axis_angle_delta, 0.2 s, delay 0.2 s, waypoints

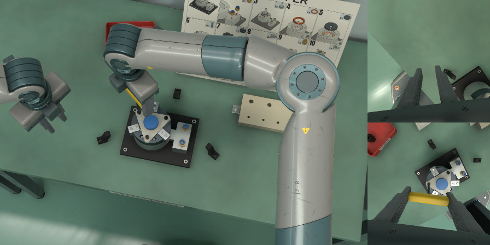R 541 115 212, 0 0 -100, -68 -73 0, 79. L 474 306 159, 0 0 -100, 83 -56 0, 29. Base. Camera 119 -40 1328, 32 3 -95, 13 -99 1

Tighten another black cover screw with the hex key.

right position: 0.0 0.0 0.7; rotation: 0.00 -0.12 -0.99 3.1; gripper: 6.9
left position: 0.0 0.0 0.0
base: 0.0 0.0 0.0
